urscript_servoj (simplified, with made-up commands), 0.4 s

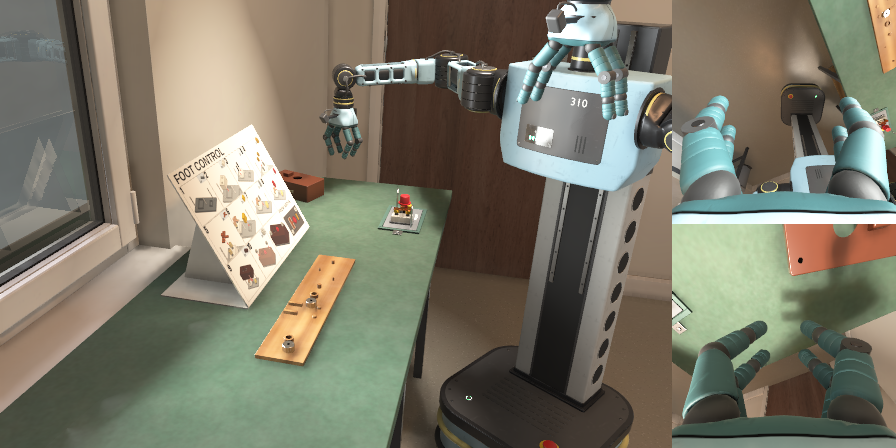R joints 89 133 -93 96 -90 86 -131, 134 -662 125, 0 0 -100, 9 -100 0, 34, tips 19 -25 131, 19 25 131, -19 25 131, -19 -25 131. L joints 149 25 -127 70 -40 104 -57, 468 186 453, 0 0 -100, 0 -100 0, 112, tips 19 66 131, 19 -66 131, -19 -66 131, -19 66 131. Torso joints 577. Base. Camera 1295 595 617, -62 -68 -39, -75 67 2
right: servoj([1.5481, 2.3133, -1.6208, 1.6784, -1.5631, 1.5003, -2.2928])
right: rq_move(178)
right: set_thumb([0.019, -0.025, 0.131])
right: set_index([0.019, 0.025, 0.131])
right: set_middle([-0.019, 0.025, 0.131])
right: set_ring([-0.019, -0.025, 0.131])
left: servoj([2.6075, 0.4392, -2.2220, 1.2285, -0.7029, 1.8191, -0.9864])
left: rq_move(0)
left: set_thumb([0.019, 0.066, 0.131])
left: set_index([0.019, -0.066, 0.131])
left: set_middle([-0.019, -0.066, 0.131])
left: set_ring([-0.019, 0.066, 0.131])
set_torso([0.577])
set_base([0.000, 0.000, 0.0000])

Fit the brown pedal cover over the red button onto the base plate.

right: servoj([1.5348, 2.2824, -1.5824, 1.6507, -1.5508, 1.5293, -2.1998])
right: rq_move(123)
right: set_thumb([0.019, -0.043, 0.131])
right: set_index([0.019, 0.043, 0.131])
right: set_middle([-0.019, 0.043, 0.131])
right: set_ring([-0.019, -0.043, 0.131])
left: servoj([2.6069, 0.4391, -2.2222, 1.2277, -0.7029, 1.8191, -0.9867])
set_base([0.000, 0.000, 0.0001])
